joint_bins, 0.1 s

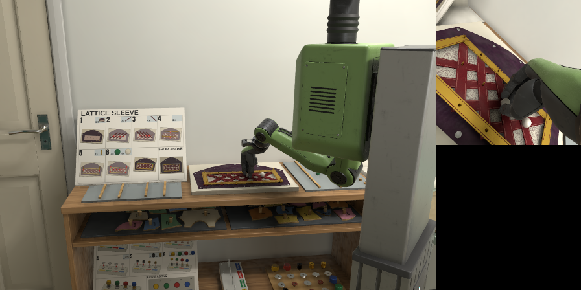R joints 4 23 112 -83 38, 491 -322 42, 3 -3 -100, 84 -54 4, 9, tips 15 35 125, 24 59 126, 7 59 126, -10 40 62. Torso joints 750. Base. Camera -272 849 548, 59 -76 -27, -79 -61 0

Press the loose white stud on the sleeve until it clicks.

128 128 128 128 128 0 128 128 128 128 128 128 128 128 128 128 128 128 128 128 128 128
